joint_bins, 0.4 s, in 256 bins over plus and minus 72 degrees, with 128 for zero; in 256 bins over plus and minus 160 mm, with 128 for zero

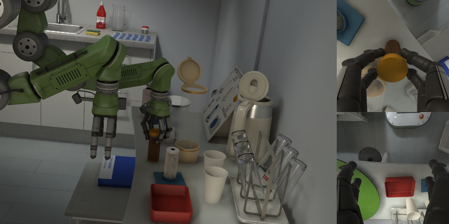R joints -8 -54 90 82 105 165 23, 355 -157 215, 0 0 -100, 0 100 0, 126, tips 18 -74 147, 18 74 147, -18 74 147, -18 -74 147. L joints 1 -8 52 60 132 132 88, 507 204 97, 0 0 -100, -73 68 0, 26, tips 19 20 146, 18 -22 147, -18 -21 146, -18 20 147. Torso joints 731. Base. Camera 459 -1218 681, 6 95 -32, 99 -3 10

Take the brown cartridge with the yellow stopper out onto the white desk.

128 128 128 128 128 128 128 255 128 128 128 128 128 128 128 128 128 128 128 128 128 128 128 128 128 128 128 88 127 137 128 128 120 128 128 120 128 128 137 128 128 128 128 128
